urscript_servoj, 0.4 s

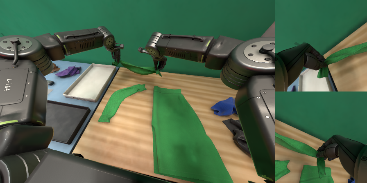R joints 109 4 -110 67 77 -76 87, 640 5 308, 0 0 -100, 93 -36 0, 0, tips 12 35 106, 18 44 106, 3 44 106, -11 38 102, -23 40 91. L joints 110 40 -114 72 84 -55 42, 682 271 309, 0 0 -100, -100 -8 0, 0, tips 14 -30 105, 18 -43 106, 4 -41 106, -11 -39 102, -23 -40 92. Torso joints 602. Base. Head 12 48. Camera 132 18 640, 65 14 -75, 21 -98 0
servoj([1.8986, 0.0689, -1.9244, 1.1741, 1.3471, -1.3267, 1.5188]) # right
rq_move(255) # right
set_thumb([0.012, 0.035, 0.106]) # right
set_index([0.018, 0.044, 0.106]) # right
set_middle([0.003, 0.044, 0.106]) # right
set_ring([-0.011, 0.038, 0.102]) # right
set_little([-0.023, 0.040, 0.091]) # right
servoj([1.9163, 0.6999, -1.9846, 1.2620, 1.4609, -0.9540, 0.7262]) # left
rq_move(255) # left
set_thumb([0.014, -0.030, 0.105]) # left
set_index([0.018, -0.043, 0.106]) # left
set_middle([0.004, -0.041, 0.106]) # left
set_ring([-0.011, -0.039, 0.102]) # left
set_little([-0.023, -0.040, 0.092]) # left
set_torso([0.602])
set_base([0.000, 0.000, 0.0000])
set_head([0.2089, 0.8378])

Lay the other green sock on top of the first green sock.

servoj([1.9025, 0.0715, -1.9239, 1.1842, 1.3461, -1.3293, 1.5252]) # right
set_thumb([0.019, 0.079, 0.078]) # right
set_index([0.015, 0.018, 0.092]) # right
set_middle([0.004, 0.030, 0.099]) # right
set_little([-0.023, 0.039, 0.091]) # right
servoj([1.9209, 0.7059, -1.9856, 1.2729, 1.4573, -0.9550, 0.7315]) # left
set_thumb([0.019, -0.072, 0.079]) # left
set_index([0.015, -0.019, 0.092]) # left
set_middle([0.004, -0.029, 0.098]) # left
set_ring([-0.011, -0.038, 0.102]) # left
set_little([-0.023, -0.041, 0.092]) # left
set_base([-0.013, -0.001, 0.0767])
